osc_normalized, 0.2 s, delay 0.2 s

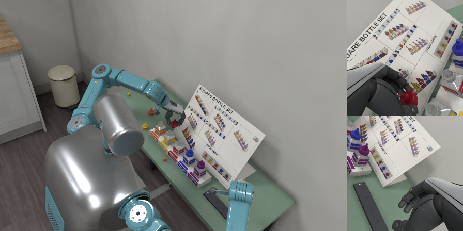R 440 -341 153, -1 0 -100, 92 39 -1, 25, tips 15 27 124, 24 67 125, 6 66 125. L 510 138 135, 0 0 -100, -92 39 0, 25, tips 16 -26 124, 24 -65 125, 5 -67 125. Base. Camera -148 -657 1092, 47 58 -66, 81 -59 6

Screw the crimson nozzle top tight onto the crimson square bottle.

[0.000, 0.000, 0.000, 0.000, 0.000, 0.000, 0.48, 0.000, 0.000, 0.000, 0.000, 0.000, 0.000, 0.000, 0.000, 0.000, -0.072, -0.184, -0.009, 0.003, -0.002, 0.202, 0.80, 0.000, 0.000, 0.000, 0.000, 0.000, 0.000, 0.000, 0.000, 0.000, 0.000, 0.000, 0.000]
